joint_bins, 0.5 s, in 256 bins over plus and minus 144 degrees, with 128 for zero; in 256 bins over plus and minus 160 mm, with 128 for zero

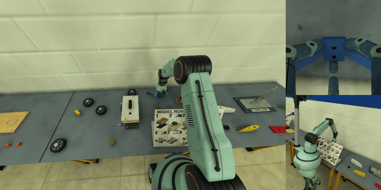R joints -1 53 81 0 42 -65, 592 11 63, 1 0 -100, 40 92 0, 43, tips 0 -29 146, 27 16 146, -25 15 146. Torso joints 322. Base. Camera 43 205 767, 62 -4 -78, -7 -100 0

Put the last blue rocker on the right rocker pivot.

128 127 128 129 130 128 51 128 128 128 128 128 128 128 127 128 128 128 128 128
